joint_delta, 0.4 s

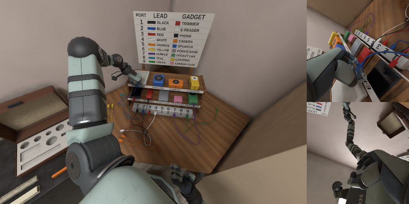R joints -6 29 130 112 23 -64 29, 230 8 1011, 13 1 99, -20 98 1, 14, tips 15 21 91, 14 58 92, 6 36 62, -9 34 55. L joints 139 40 -39 74 -58 -45 -73, 460 483 988, 11 7 -99, -48 88 1, 3, tips 15 -27 91, 15 -48 92, 6 -37 53, -8 -36 47. Torso joints 733. Base. Head 40 49. Camera 112 52 1463, 50 42 -76, 64 -77 0

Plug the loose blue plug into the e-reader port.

R501499500499500501501501t501499500i500499500m500500500r500500499 L487517526468502474518497t501486492i503513491m500500500r500500500 B500500500 E500500
